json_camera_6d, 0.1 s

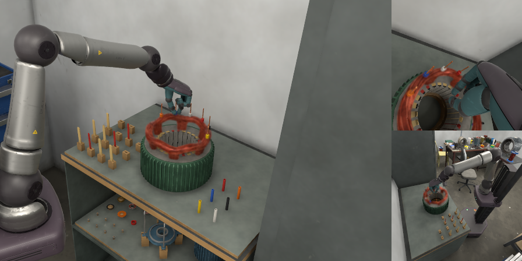R -63 -67 1422, -6 85 52, 87 -21 44, 0, tips 15 38 124, 16 56 126, 6 44 74, -10 40 66, -22 39 59. Base. Camera 951, 7 -84 -54
{"arm": {"position": [-0.063, -0.067, 1.422], "rotation": [-0.486, -0.480, 0.730, 0.872, -0.208, 0.443], "gripper": 0.000, "thumb": [0.015, 0.038, 0.124], "index": [0.016, 0.056, 0.126], "middle": [0.006, 0.044, 0.074], "ring": [-0.010, 0.040, 0.066], "little": [-0.022, 0.039, 0.059]}, "base": [0.000, 0.000, 0.000]}

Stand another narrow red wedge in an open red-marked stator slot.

{"arm": {"position": [-0.122, -0.112, 1.438], "rotation": [-0.581, -0.459, 0.672, 0.811, -0.259, 0.524], "gripper": 0.004, "thumb": [0.015, 0.033, 0.124], "index": [0.016, 0.061, 0.125], "middle": [0.006, 0.044, 0.074], "ring": [-0.010, 0.040, 0.065], "little": [-0.021, 0.039, 0.059]}, "base": [0.000, 0.000, 0.000]}
